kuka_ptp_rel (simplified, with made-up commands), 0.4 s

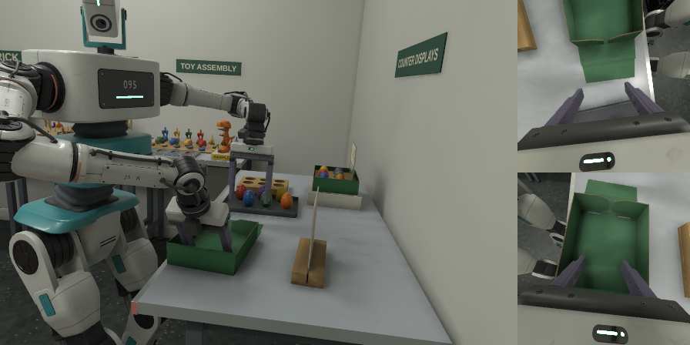R joints 71 41 -91 97 98 -56 -50, 436 -59 798, -8 51 -86, 99 15 0, 85. L joints 75 56 -81 115 84 -83 -22, 413 209 859, 2 -13 -99, -98 -18 0, 100. Torso joints 341. Base. Camera 847 -767 1200, -37 90 -24, 92 39 5

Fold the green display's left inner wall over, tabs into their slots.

R: GRIP(85.8)
L: PTP_REL {A1 -3.49, A2 -5.49, A3 -4.64, A4 -3.22, A5 -9.22, A6 -0.46, A7 3.77}
L: GRIP(77.6)
